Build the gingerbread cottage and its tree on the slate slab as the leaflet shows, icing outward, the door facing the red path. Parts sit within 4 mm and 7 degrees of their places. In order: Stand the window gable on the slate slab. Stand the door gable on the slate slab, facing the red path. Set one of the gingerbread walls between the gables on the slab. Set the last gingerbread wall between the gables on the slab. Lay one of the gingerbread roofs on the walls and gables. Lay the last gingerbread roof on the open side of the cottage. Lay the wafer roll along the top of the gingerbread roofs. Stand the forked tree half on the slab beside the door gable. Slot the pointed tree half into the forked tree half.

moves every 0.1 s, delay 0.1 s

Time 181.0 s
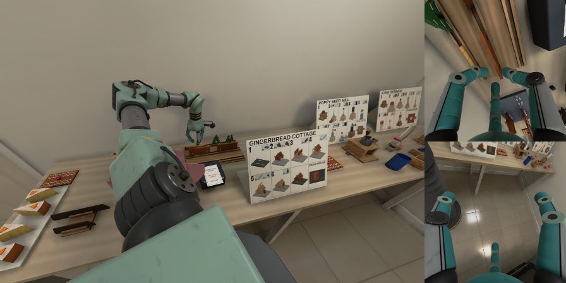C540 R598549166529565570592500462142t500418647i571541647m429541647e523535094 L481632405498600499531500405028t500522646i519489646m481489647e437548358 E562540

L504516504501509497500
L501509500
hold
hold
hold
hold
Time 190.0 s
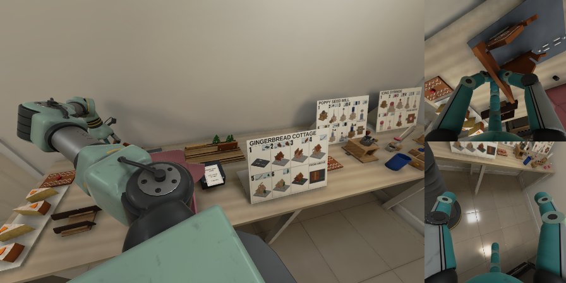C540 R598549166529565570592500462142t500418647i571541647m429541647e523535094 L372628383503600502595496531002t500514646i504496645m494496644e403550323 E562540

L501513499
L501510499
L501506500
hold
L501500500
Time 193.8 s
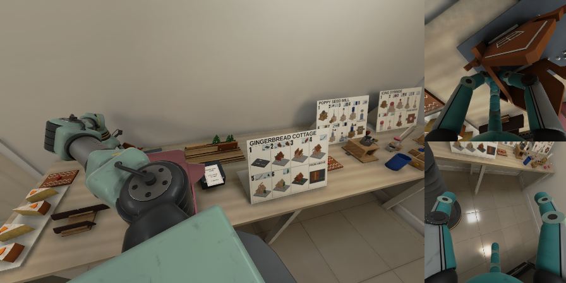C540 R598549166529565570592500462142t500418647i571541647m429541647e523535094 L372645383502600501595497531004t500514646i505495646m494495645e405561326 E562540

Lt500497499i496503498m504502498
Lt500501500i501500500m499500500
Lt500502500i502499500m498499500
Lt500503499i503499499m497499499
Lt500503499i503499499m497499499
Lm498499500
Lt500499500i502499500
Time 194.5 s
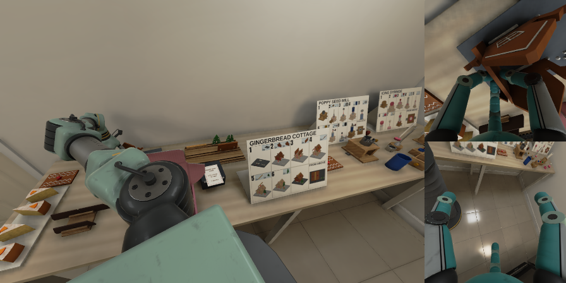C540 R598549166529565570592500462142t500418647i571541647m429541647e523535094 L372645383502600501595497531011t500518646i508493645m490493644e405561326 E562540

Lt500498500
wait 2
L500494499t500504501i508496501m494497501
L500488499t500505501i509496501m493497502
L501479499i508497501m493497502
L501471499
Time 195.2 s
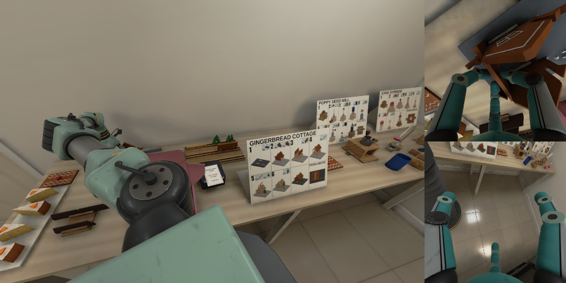C540 R598549166529565570592500462142t500418647i571541647m429541647e523535094 L372643383502600501595497531023t500520646i516489646m485490646e404560326 E562540

L501465499
L501462499i501500500
L502461500500502500500m499500500
L506461501500504501500
L521464505500508502500
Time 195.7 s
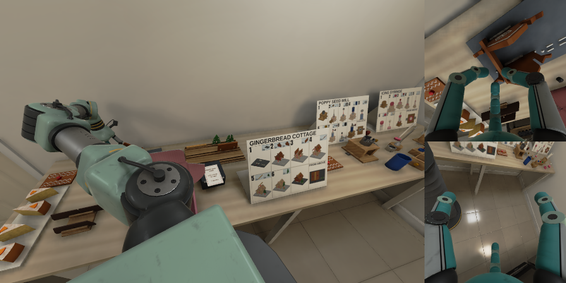C540 R598549166529565570592500462142t500418647i571541647m429541647e523535094 L372626383502600501596498529027t500522646i519489646m482489647e403547324 E562540

L538470509500512503500
L551483513500517504500e504473497
L555495516501520505500e505483503
L553505516501522506500e506491507
L549507516502522506500e507493509
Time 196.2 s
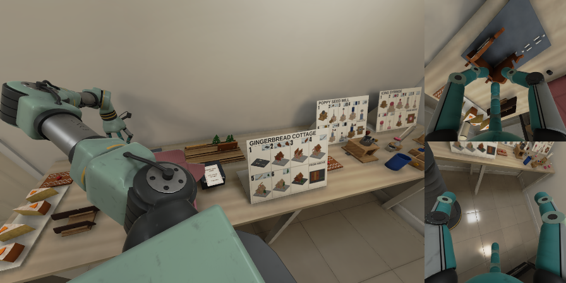C540 R598549166529565570592500462142t500418647i571541647m429541647e523535094 L389620388496600502600504508027t500522646i519489646m481489647e404537323 E562540

L544508514502522506500e507496509
L541506512503522505500
L539506508504522505500
L539505507505522505500
L540506504505522504500
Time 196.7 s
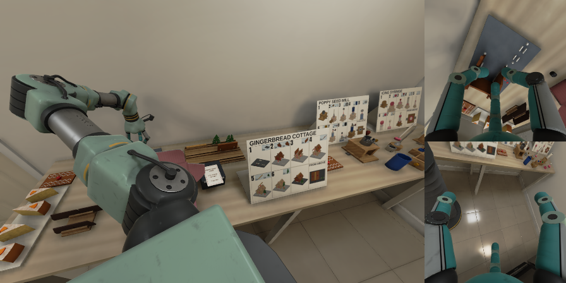C540 R598549166529565570592500462142t500418647i571541647m429541647e523535094 L409623394488599509595514472027t500522646i519489646m481489647e407534327 E562540

L542506504505522504500
L544507502506522504500
L547508502507521503500e505502508
L551509503507520503500e506505510
L553509505506519502500e509508515
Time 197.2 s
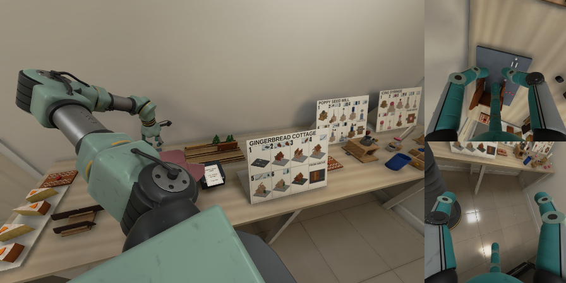C540 R598549166529565570592500462142t500418647i571541647m429541647e523535094 L426626396487597521582522447027t500522646i519489646m481489647e409533329 E562540

L550509506505516502500e511509518
L543507506504512501500
L532505505503508500500
L522503503502506500500
L511501501
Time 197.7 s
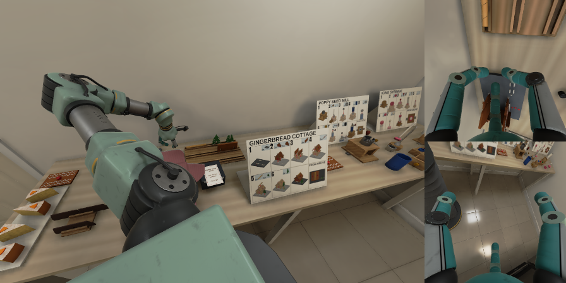C540 R598549166529565570592500462142t500418647i571541647m429541647e523535094 L445630399490595530569528433027t500522646i519489646m481489647e414536336 E562540

hold
L501499500
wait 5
L499499499
hold
L499499499
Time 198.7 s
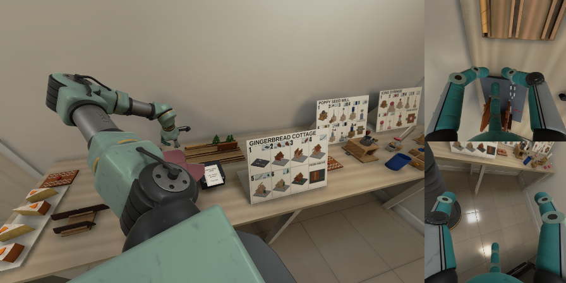C540 R598549166529565570592500462142t500418647i571541647m429541647e523535094 L447631400491595530568528432027t500522646i519489646m481489647e414537337 E562540

hold
hold
B503499500
B513497500
B527493500
B541489500
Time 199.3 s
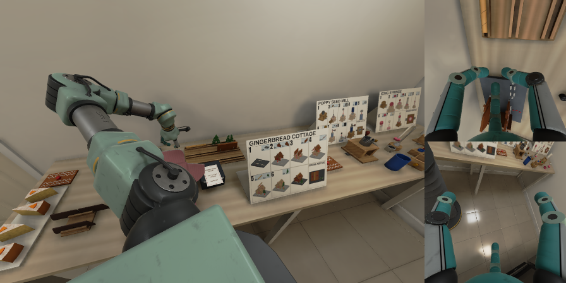C540 R598548166529565570592500462142t500418647i571541647m429541647e525535094 L447631400491595530568528432027t500522646i519489646m481489647e416537337 E562540

B552486500
B559485500
B562484501
B560484501
B554486500
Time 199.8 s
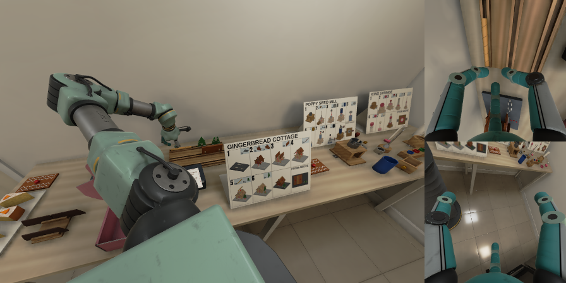C540 R598549166529565570592500462142t500418647i571541647m429541647e523535094 L447631400491595530568528432027t500522646i519489646m481489647e414537337 E562540

B544489500
B531492500
B516495500
hold
hold
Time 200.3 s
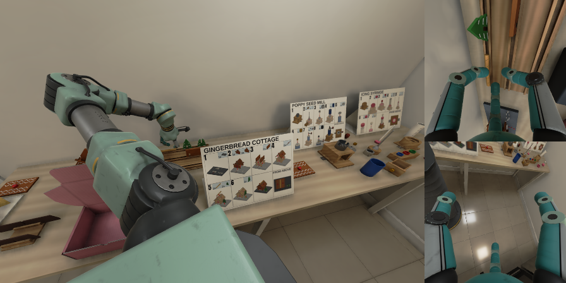C540 R597549165529565570592500462142t500418647i571541647m429541647e520536093 L445630399490595530568528432027t500522646i519489646m481489647e411536335 E562540

hold
hold
hold
hold
hold
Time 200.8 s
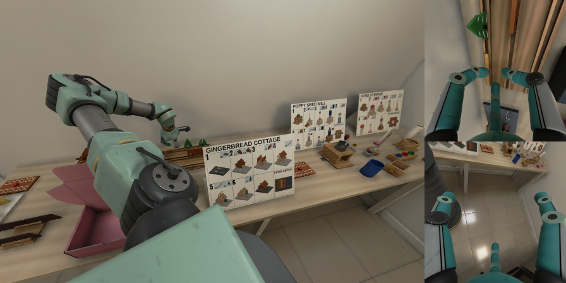C540 R598549166529565570592500462142t500418647i571541647m429541647e523535094 L447631400491595530568528432027t500522646i519489646m481489647e415537337 E562540

hold
hold
L505499503499502499500
L514498507497504499500
L526498511495509499500
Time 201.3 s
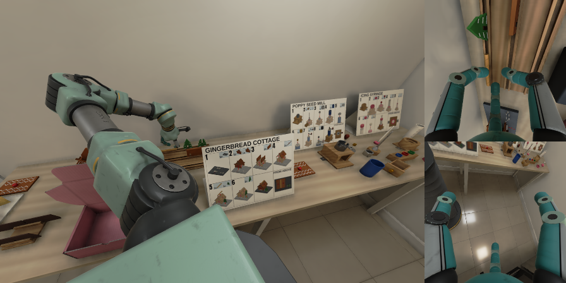C540 R598549166529565570592500462142t500418647i571541647m429541647e523535094 L447631400491595530568528432027t500522646i519489646m481489647e415537337 E562540

L534497511493512499500
L537497509491516498500
L537497505489517498500
L534497502489519499500
L533497499489519500500
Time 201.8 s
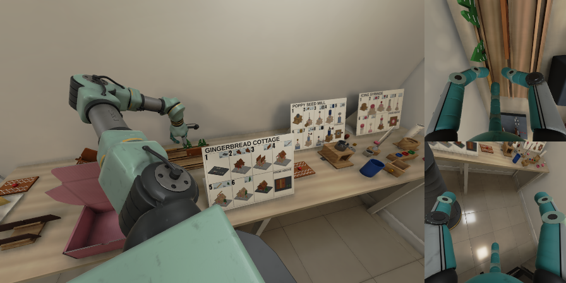C540 R598549166529565570592500462142t500418647i571541647m429541647e523535094 L462630404499598519552517417027t500522646i519489646m481489647e423540346 E562540

L533497500489518501500
L533499501490517501500
L530506503492514501500
L524513505494512501500
L515516504496508501500
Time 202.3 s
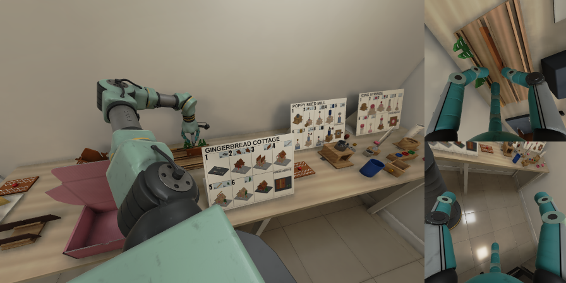C540 R598549166529565570592500462142t500418647i571541647m429541647e523535094 L475630404501600505531504405027t500522646i519489646m481489647e430545353 E562540

L507514502497505500500
L502508500499502500500
hold
hold
hold
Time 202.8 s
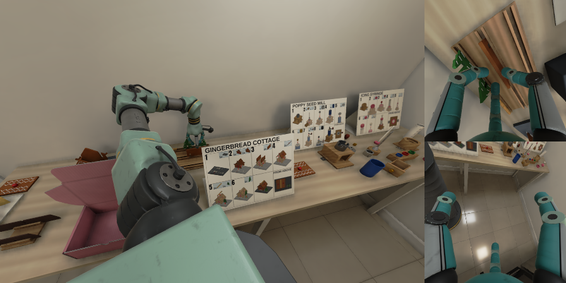C540 R598549166529565570592500462142t500418647i571541647m429541647e523535094 L479636405500600500523500403027t500522646i519489646m481489647e436550357 E562540

L499502499
L499507499
L500514499
L500518499
L500519499
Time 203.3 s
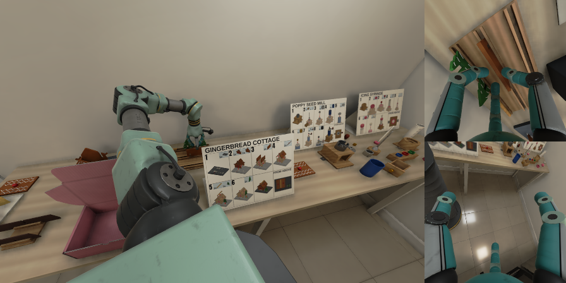C540 R598549166529565570592500462142t500418647i571541647m429541647e523535094 L479639405500600500523500403027t500522646i519489646m481489647e436550357 E562540

L500517499500501500500
L500512499
L500508499
hold
hold
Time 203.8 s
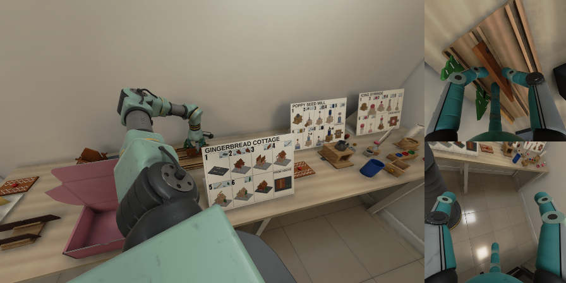C540 R598549166529565570592500462142t500418647i571541647m429541647e523535094 L479646405500600500523500403027t500522646i519489646m481489647e438553359 E562540

hold
Lt500496500i497502500m504502500
Lt500495500i496503500
Lm504502500
Lt500495500i496503500m505503500
Lt500495500i496502500
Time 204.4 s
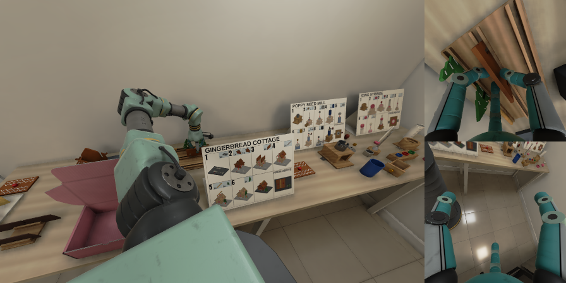C540 R598549166529565570592500462142t500418647i571541647m429541647e523535094 L479646405500600500523500403019t500517646i516491646m485491647e438553359 E562540

Lt500495500i496502500m505503500
Lt500501500i495503500m501500500
Li495503500
Li495504499
Li494504499
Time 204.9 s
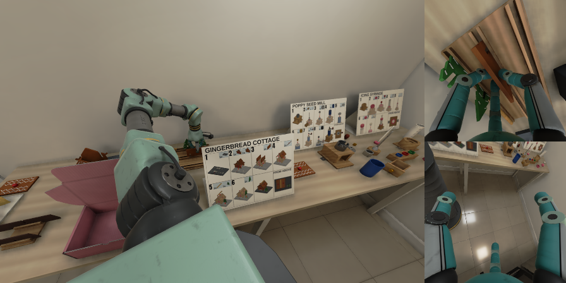C540 R598549166529565570592500462142t500418647i571541647m429541647e523535094 L479646405500600500523500403012t500516647i510494647m488493647e438553359 E562540

Li494504499
Lt500498499i498502499m502502499
Lt500489495i489507492m512507493
Lt500481491i480512484m521513486
Lt500477487i475516478m524514481
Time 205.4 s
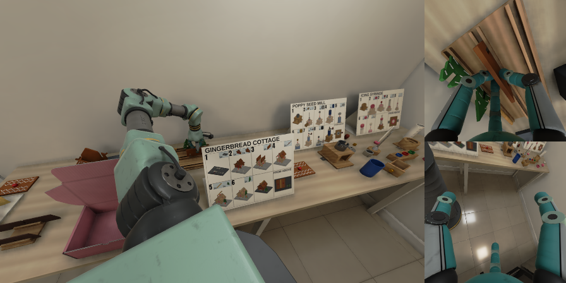C540 R598549166529565570592500462142t500418647i571541647m429541647e523535094 L479646405500600500523500403005t500515646i505495646m492495645e438553359 E562540

Li477516479
Lm522514482
Li477516480
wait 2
L499494499
L499488499500499500500
L500479499500497497500
L500473499499495494500
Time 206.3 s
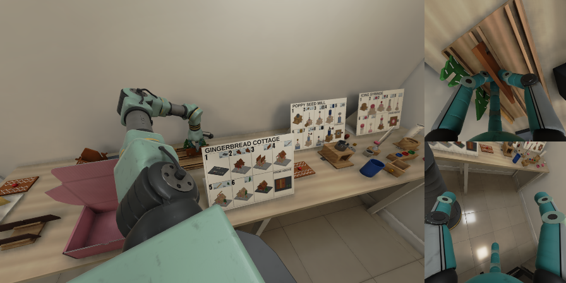C540 R598549166529565570592500462142t500418647i571541647m429541647e523535094 L479644405500600500523500403003t500514646i504495645m494495644e437552358 E562540

L502472499499491489500e484491491
L504476499498488486500e483492489
L506481498498485483500
L506485498497485483500
L507488498497484483500
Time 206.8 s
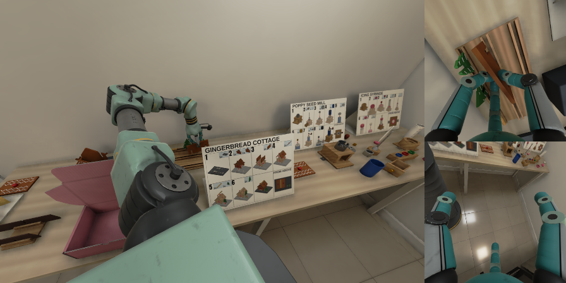C540 R598549166529565570592500462142t500418647i571541647m429541647e523535094 L481635405515599499535494407003t500514646i504495645m494495644e432549355 E562540

L508490498497484483500
L508491498497483483500
L507491498497483484500
L505491499496483484500
L505491500496483484500
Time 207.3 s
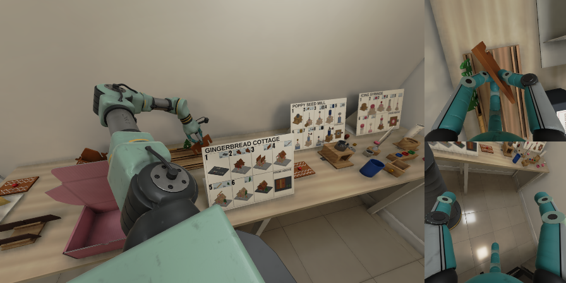C540 R598549166529565570592500462142t500418647i571541647m429541647e523535094 L485631405541591503555477420003t500514646i504495645m494495644e425547349 E562540

L504492501496483484500i478516481
L504492501496483485500
L503492502495483485500
L503491503495482486500
L502491503495482486500
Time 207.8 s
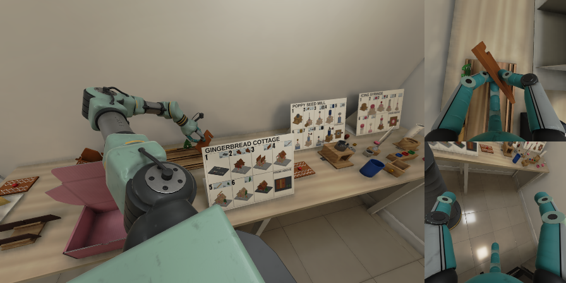C540 R598549166529565570592500462142t500418647i571541647m429541647e523535094 L487628405558581509566460436003t500514646i504495645m494495644e421548346 E562540

L502490503495482486500
L504490502495483486500
L505489502495483487500
L505489501495485489500
L505489500496487491500
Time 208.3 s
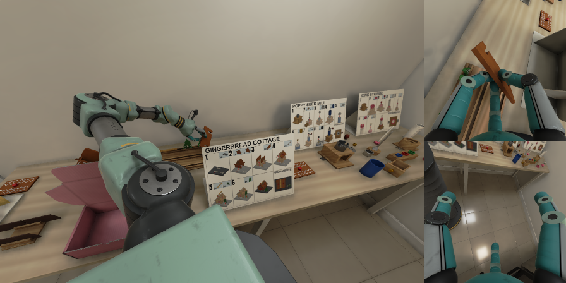C540 R598549166529565570592500462142t500418647i571541647m429541647e523535094 L490623408570567522570440460003t500514646i504495645m494495644e416551341 E562540

L504492500497491493500
L503494499498494495500
hold
hold
hold
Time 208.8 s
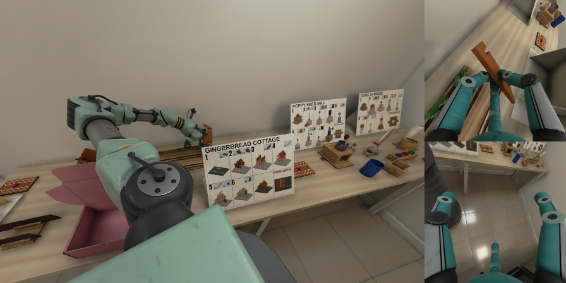C540 R598549166529565570592500462142t500418647i571541647m429541647e523535094 L491621408573562528568433471003t500514646i504495645m494495644e414552339 E562540

hold
Lt500478487i479517482 B495502503
B485506507
B473511513
B463515519
L493499500 B453518524
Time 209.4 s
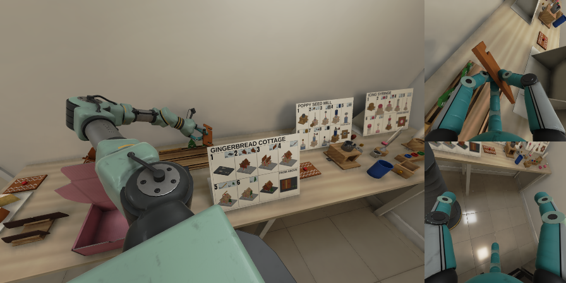C540 R597550166528565570593501462142t500418647i571541647m429541647e521536094 L489620408573563528569433471003t500513646i504495645m494495644e414552340 E562540

B445521528
B438523530
B434524533
B432525534
B433525534
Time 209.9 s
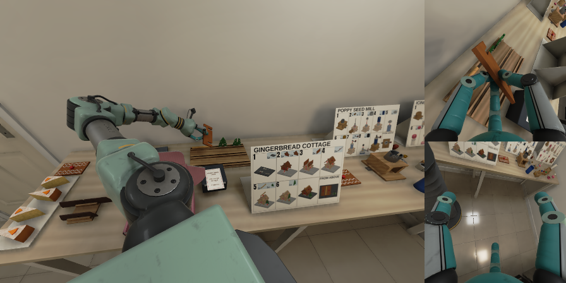C540 R597549166529565570592500462142t500418647i571541647m429541647e524535094 L491621408573562528568433471003t500513646i504495645m494495644e419552340 E562540

B435525533
B438523531
B444521528
B452518523
B462514519
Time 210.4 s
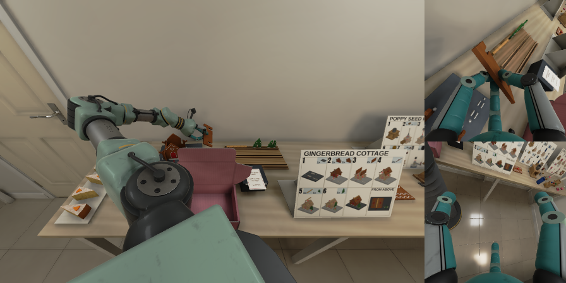C540 R598548166529565570592500462142t500418647i571541647m429541647e526535094 L492621408574562528568433470003t500513646i504495645m494495644e419552340 E562540

B473510514
B485506508
hold
hold
hold
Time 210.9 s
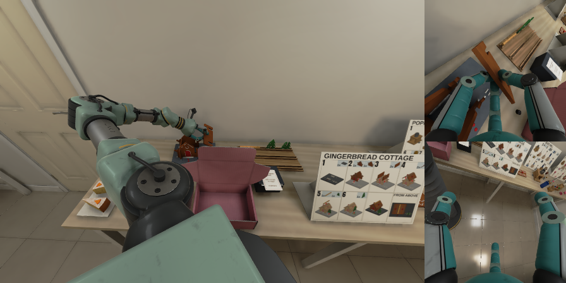C540 R599549166529565570592500462142t500418647i571541647m429541647e525535094 L492621408573562528568433470003t500513646i504495645m494495644e416552340 E562540

hold
hold
hold
hold
Lt500478486i480517483
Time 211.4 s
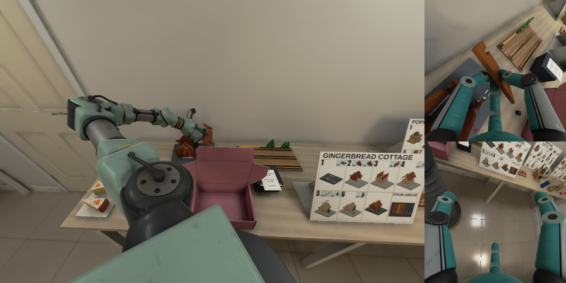C540 R598549166529565570592500462142t500418647i571541647m429541647e523535094 L491621408573562528568433471003t500513646i504495645m494495644e414552340 E562540

hold
hold
hold
hold
L498498499499498498500
L497496498498495496500
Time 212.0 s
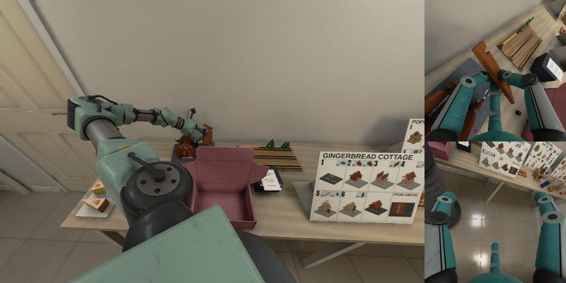C540 R598549166529565570592500462142t500418647i571541647m429541647e523535094 L491621408573562528568433471003t500513646i505495646m494495644e414552339 E562540

L495493497496490493500
L493489496495486491500
L492487495494483489500
L493485495494482488500
L494486495493482488500
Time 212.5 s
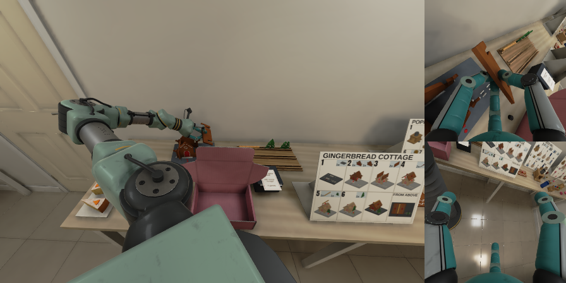C540 R598549166529565570592500462142t500418647i571541647m429541647e523535094 L489617407575555537563424487003t500513646i505495646m494495644e409552333 E562540

L496486496492482488500t500479488i476516479
L497487497492481488500
L498488498492481488500
L497489499492481488500
L497489500492482488500
